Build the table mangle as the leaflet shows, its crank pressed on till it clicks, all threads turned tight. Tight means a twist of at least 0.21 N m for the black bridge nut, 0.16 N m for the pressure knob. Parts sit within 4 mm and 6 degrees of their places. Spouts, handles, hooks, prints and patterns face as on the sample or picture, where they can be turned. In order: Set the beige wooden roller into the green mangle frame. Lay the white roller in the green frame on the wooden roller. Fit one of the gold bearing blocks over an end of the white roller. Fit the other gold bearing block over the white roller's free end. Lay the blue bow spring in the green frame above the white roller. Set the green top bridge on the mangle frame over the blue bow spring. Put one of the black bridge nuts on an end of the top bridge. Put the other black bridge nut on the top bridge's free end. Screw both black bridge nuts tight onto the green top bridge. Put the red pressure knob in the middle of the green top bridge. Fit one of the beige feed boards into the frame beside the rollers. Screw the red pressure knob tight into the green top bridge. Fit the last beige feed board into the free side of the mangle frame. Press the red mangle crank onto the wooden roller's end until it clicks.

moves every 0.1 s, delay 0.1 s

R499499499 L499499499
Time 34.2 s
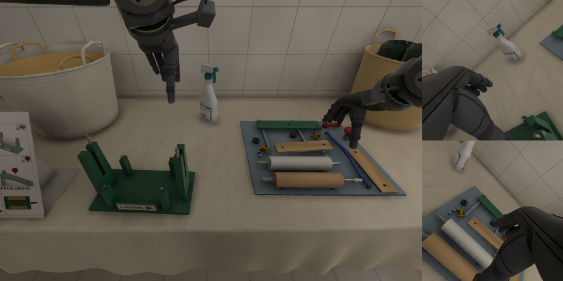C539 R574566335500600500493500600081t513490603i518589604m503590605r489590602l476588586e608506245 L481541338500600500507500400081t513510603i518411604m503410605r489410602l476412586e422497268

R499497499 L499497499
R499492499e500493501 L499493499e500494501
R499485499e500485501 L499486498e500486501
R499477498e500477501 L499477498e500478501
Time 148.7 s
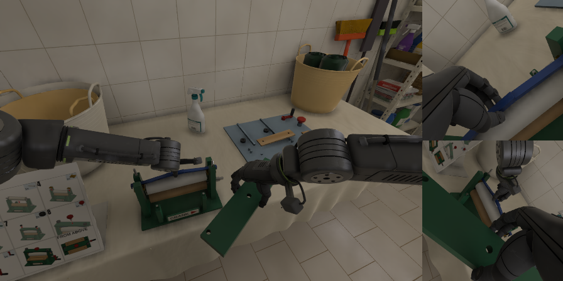C539 R523597313500600500422500563052t513507605i521572605m505571605r491536547l481535543e613547279 L470624354500600502526502404008t513471604i520450605m505451605r491464547l482465543e417545296

hold
hold
hold
hold
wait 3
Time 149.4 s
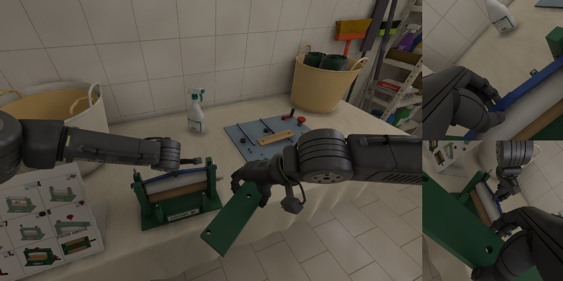C539 R523597313500600500422500563052t513507605i521572605m505571605r491536547l481535543e613547279 L470624354500600502526502404008t513471604i520450605m505451605r491464547l482465543e417545296

hold
hold
hold
hold
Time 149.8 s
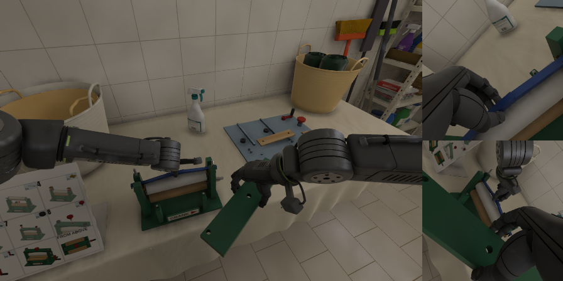C539 R523597313500600500422500563052t513507605i521572605m505571605r491536547l481535543e613547279 L470624354500600502526502404008t513471604i520450605m505451605r491464547l482465543e417545296

hold
hold
hold
hold
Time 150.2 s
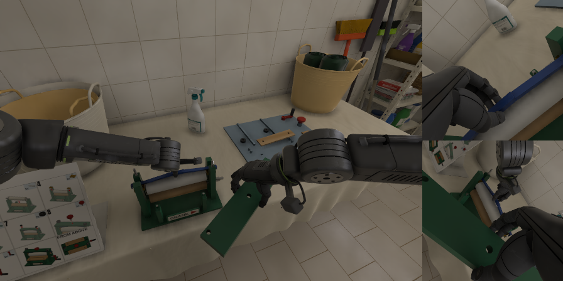C539 R523597313500600500422500563052t513507605i521572605m505571605r491536547l481535543e613547279 L470624354500600502526502404008t513471604i520450605m505451605r491464547l482465543e417545296

hold
hold
hold
hold
Lt500490497i499505499m500506498
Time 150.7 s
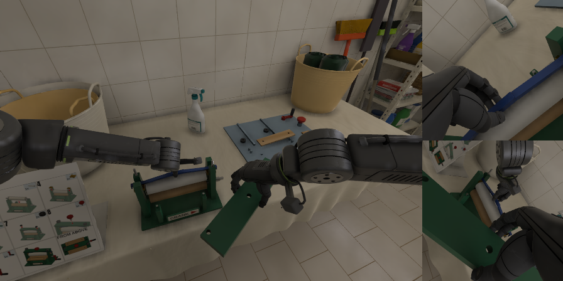C539 R523597313500600500422500563052t513507605i521572605m505571605r491536547l481535543e613547279 L470624354500600502526502404008t513471604i520450605m505451605r491464547l482465543e417545296

Lt500496499i500502500m500503499
Lt500501500i500499500m500499500
hold
Lt500501500i500498500m500498500
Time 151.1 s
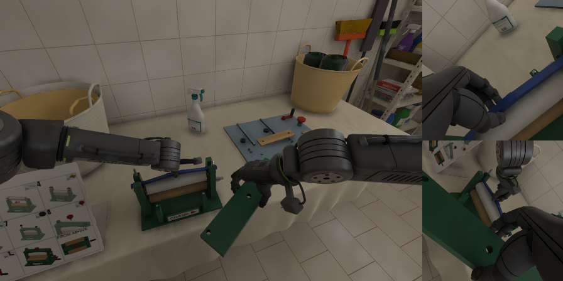C539 R523597313500600500422500563052t513507605i521572605m505571605r491536547l481535543e613547279 L470624354500600502526502404010t513472604i520449605m505450605r491464547l482465543e417545296

Lt500502500i500497500m500498500
L499500499t500505500i500495500m500495500
Lt500505500m500495500r500501504l500500502
Lt500504500i500497500m500496500r500501503l500502504
